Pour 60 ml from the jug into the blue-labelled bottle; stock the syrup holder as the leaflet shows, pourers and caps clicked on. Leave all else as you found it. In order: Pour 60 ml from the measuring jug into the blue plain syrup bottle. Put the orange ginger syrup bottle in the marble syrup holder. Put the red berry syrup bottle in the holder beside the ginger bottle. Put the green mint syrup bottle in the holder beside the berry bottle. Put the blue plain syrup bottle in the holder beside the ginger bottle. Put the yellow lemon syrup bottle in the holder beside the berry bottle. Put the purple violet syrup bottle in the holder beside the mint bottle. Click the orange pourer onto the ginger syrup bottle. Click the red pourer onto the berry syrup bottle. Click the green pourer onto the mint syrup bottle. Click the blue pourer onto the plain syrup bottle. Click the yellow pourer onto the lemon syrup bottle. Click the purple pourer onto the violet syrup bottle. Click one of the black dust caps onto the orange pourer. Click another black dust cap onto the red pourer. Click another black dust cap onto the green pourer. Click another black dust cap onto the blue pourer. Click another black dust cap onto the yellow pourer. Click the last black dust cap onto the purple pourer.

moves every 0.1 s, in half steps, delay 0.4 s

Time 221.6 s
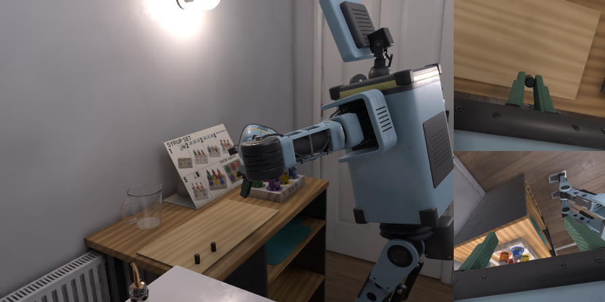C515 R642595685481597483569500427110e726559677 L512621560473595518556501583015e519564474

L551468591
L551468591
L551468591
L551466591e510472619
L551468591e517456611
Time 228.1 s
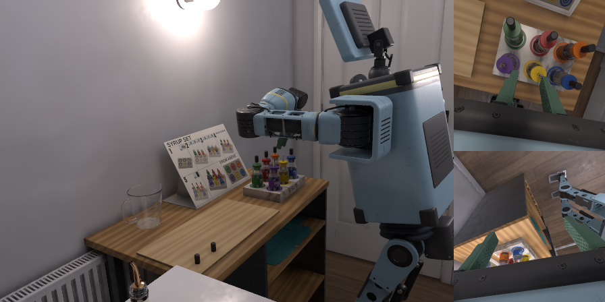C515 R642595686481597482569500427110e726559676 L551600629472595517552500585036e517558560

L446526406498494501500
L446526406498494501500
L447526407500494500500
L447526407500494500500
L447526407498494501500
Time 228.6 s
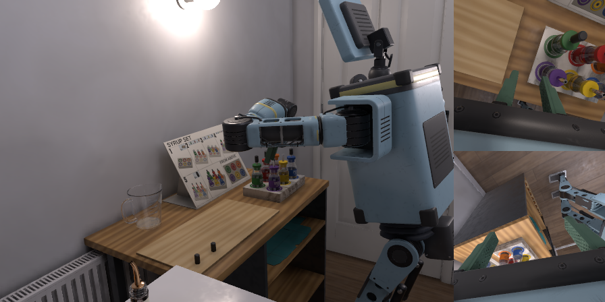C515 R642595686481597482569500427110e726559677 L536607603472595515547500588036e507562532

L446526408498494501500
L445526407
L446526406500496500500
L446526406500494500500
L447524407500494500500
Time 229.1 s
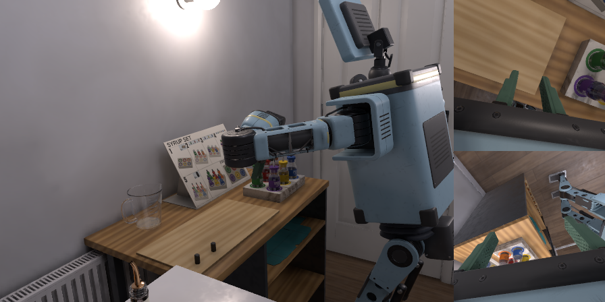C515 R642595686481597482569500427110e726559677 L521615578471595513542500591036e508564499

L446524406500494500500
L445526407498494501500
L445526407498494501500
L447526407500494500500
L447528407500494500500e552486452
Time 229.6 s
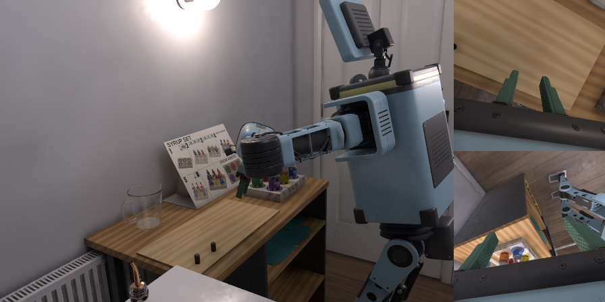C515 R642595685481597482569500427110e726559677 L507621555471595512539500592036e522562469

L448528412501494502500
L454528420501494502500
L465528439
L476524460
L489514481
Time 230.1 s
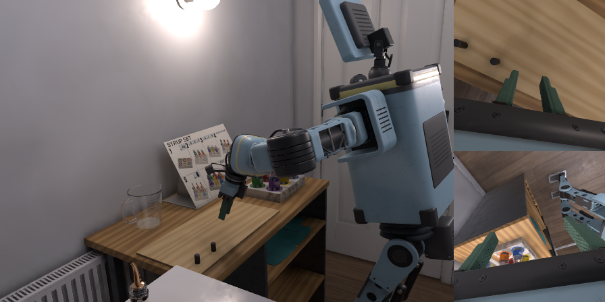C515 R642595686481597482569500427110e726559677 L493628529470595510533500594036e537556453

hold
hold
hold
hold
L501516502500498500500
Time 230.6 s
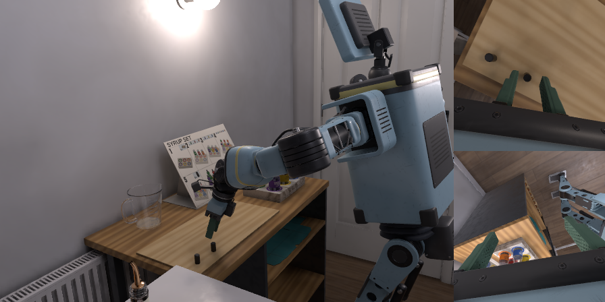C515 R642595686481597482569500427110e726559677 L483635513469595510531500595036e542555449

L501534502
L502542499
L502542499
L503536500500498500500
L503526500
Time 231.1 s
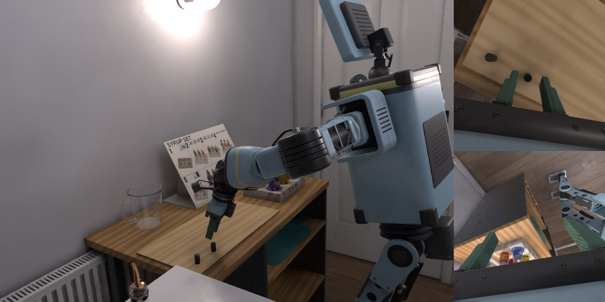C515 R642595686481597482569500427110e726559677 L483637513469595510530500595036e541555450

L502514499
L500504500
hold
L500500500500500500464
hold
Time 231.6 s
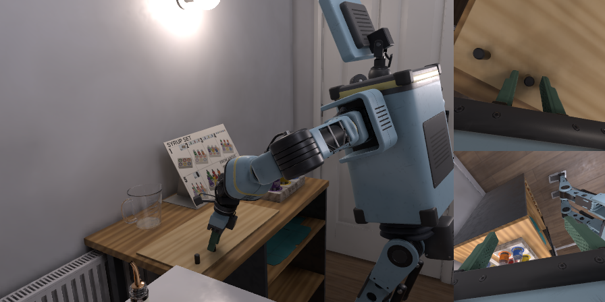C515 R642595686481597482569500427110e726559677 L483646513469595509529500596036e538557452

hold
hold
hold
hold
hold
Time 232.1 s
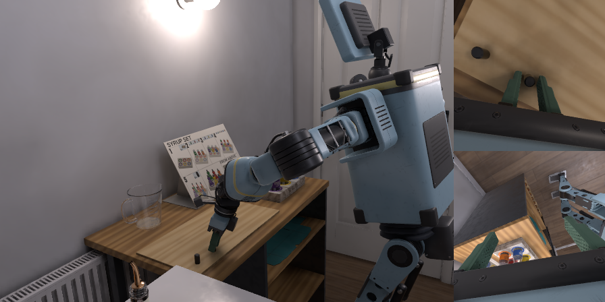C515 R642595686481597482569500427110e726559677 L483647513469595509529500596027e538557452

hold
L508482514500502500500
L515464531
L530456555500504500500
L543458575500506500500
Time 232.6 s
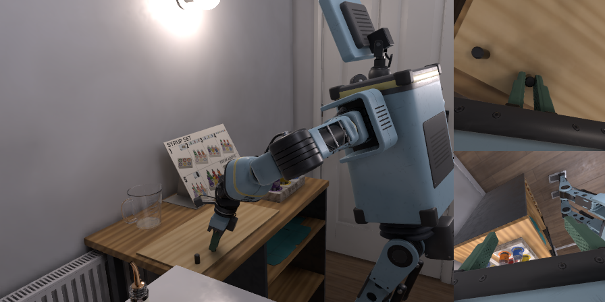C515 R642595686481597482569500427110e726559677 L483647513469595509529500596015e538557452

L548460584499506498500
L548462586499506498500
L548464586500506500500
L548464586500506500500
L548464586500506500500
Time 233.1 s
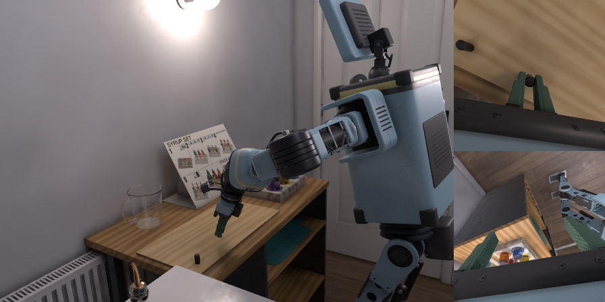C515 R642595686481597482569500427110e726559677 L488640521469595510531500595015e536557453

L549466588502506499500e448514565
L549466588502506499500e446506576
L549464588499506498500
L550466585499506498500
L550466585500506500500
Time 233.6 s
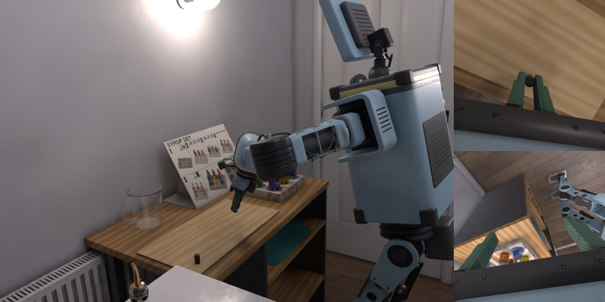C515 R642595686481597482569500427110e726559677 L503628547470595511537501593015e525562465

L548466586500506500500
L548466586500506500500
L550466585502506499500e478490610
L549464588502508499500e485484612
L549464588500508500500
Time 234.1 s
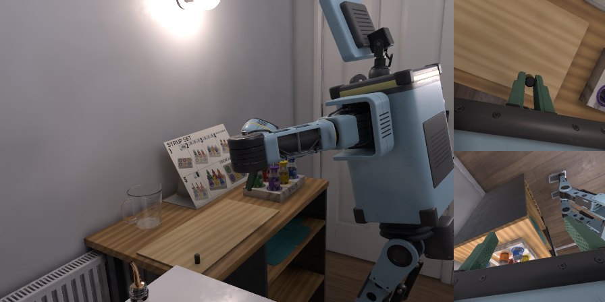C515 R642595686481597482569500427110e726559677 L517619570471595513542501591015e511564489

L550464585500506500500
L548462586502506499500
L548466586502506499500
L549466588500506500500
L549468588500506500500
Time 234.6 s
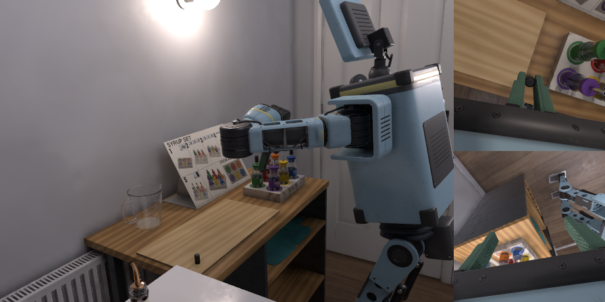C515 R642595686481597482569500427110e726559677 L529610592472595515547500588015e506561520

L552474588500506500500
L551484587500506500500
L546502583503506500500
L540520572503506500500e538502562
L526534546
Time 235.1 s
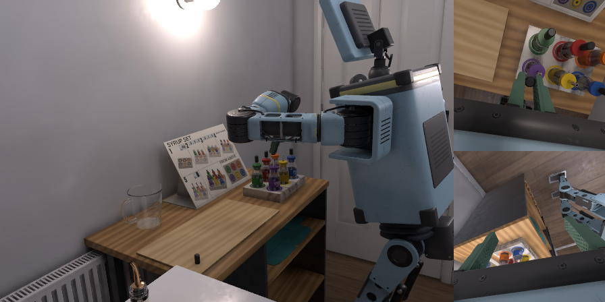C515 R642595686481597483569500427110e726559677 L544600618473595516552500585015e512557548

L510536520
L501524504502502499500
hold
hold
hold
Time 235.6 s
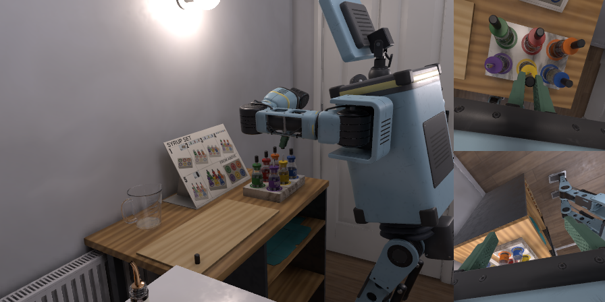C515 R642595686481597482569500427110e726559677 L555601637473595518556501583015e522556567

hold
L499504498498498501500
L497510500
L498512501
L500512500
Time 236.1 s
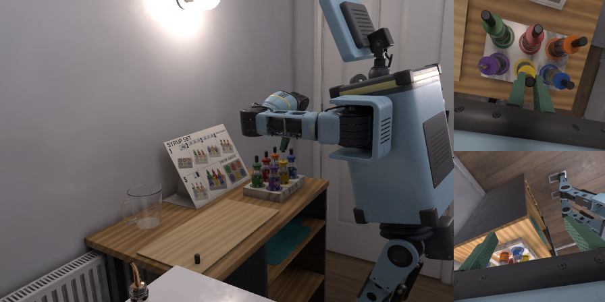C515 R642595686481597482569500427110e726559677 L555605638474595519557500582015e522558567

L500512500
L499512498
L499510498
L500510500
L500512500
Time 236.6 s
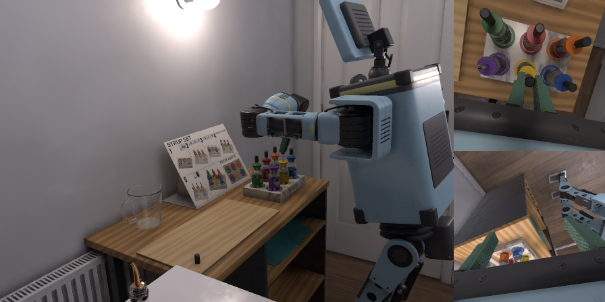C515 R642595686481597482569500427110e726559677 L555607638473595518556501583015e522559568

L500512500
L500512500
L500512500
L500512500
L500510500
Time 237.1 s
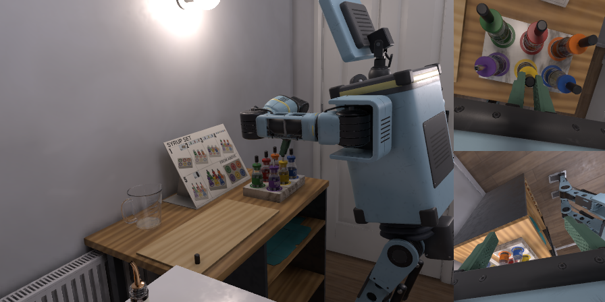C515 R642595686481597482569500427110e726559677 L555610638473595518556501583015e522561567

L500512500
L500518500
L500522500
L499526498
L498500501
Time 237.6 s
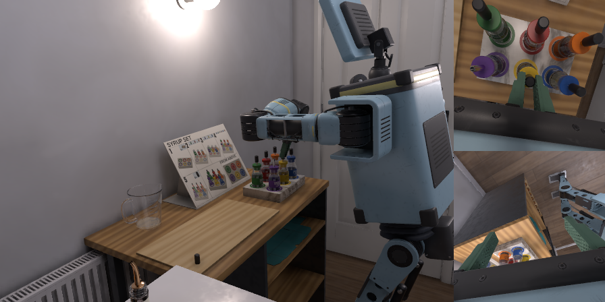C515 R643595685481597483569500427110e726559677 L555612638473595518556500583015e522562567

hold
L498502501500500500500
hold
hold
hold
